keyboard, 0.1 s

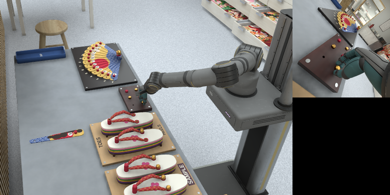R 30 965 1270, -1 100 2, -32 -2 95, 14, tips 13 26 105, 21 52 106, 5 53 106. Base. Camera 984, 3 60 80, 100 -5 0

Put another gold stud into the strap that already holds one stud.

> x14 thumb 0 3 -1 index -1 -3 -1 middle 0 -2 0
